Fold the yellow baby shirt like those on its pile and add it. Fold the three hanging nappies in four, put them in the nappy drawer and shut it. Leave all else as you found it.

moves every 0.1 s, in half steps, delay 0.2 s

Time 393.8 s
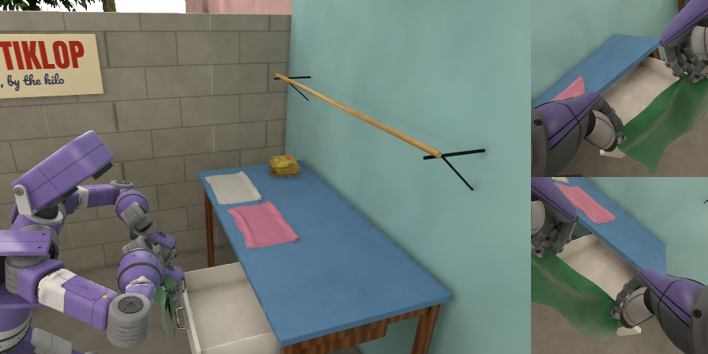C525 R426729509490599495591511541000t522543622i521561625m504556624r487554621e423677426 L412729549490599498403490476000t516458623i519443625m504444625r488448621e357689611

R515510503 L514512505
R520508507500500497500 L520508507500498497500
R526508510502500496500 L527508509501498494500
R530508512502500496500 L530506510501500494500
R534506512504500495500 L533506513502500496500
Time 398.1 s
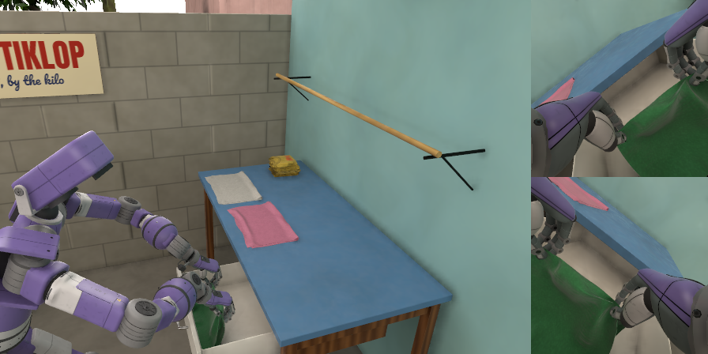C525 R467767523506600503591494541000t522544622i522561626m504556624r487554621e422696443 L453767564506600501403506476000t516458623i519443625m504444625r488448621e365703598

R514524505500500497500e498510517 L514526505
R514522505 L512522506
R515518506502500499500 L514518505502500499500
R515516506502500499500 L516516505500500497500
R516516505502500496500 L518516507502500496500
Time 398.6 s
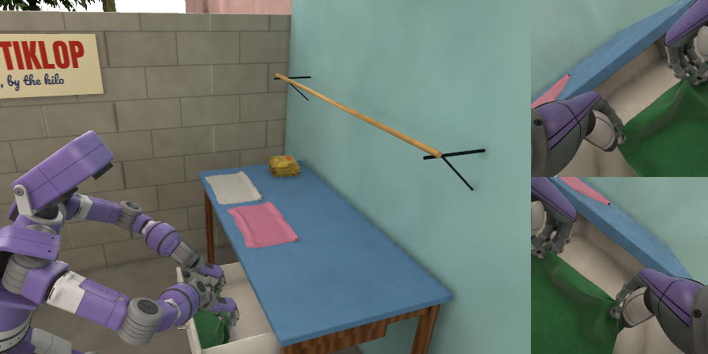C525 R471774524507600503591493541000t522544622i522561626m504556624r487554621e422698447 L457774565507600501403507475000t516457623i519443625m504444625r488448621e367705595

R518516507 L518514507
R518514507 L518514507500500497500
R519512505500500497500 L518512507
R518512507 L518512507500500497500
R518510507 L518510507
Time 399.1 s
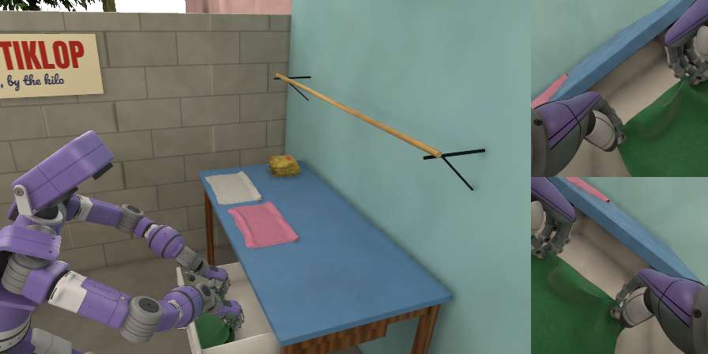C525 R476778526508600504591491541000t522544622i522561626m504557624r487554621e421700451 L461778567509600502404509475000t516457623i519443625m504444625r488448621e369707591

R518510507502500499500 L516510505
R516510505 L518510507
R515508506 L518508507
R516506505 L516508508
R516508505 L515508506
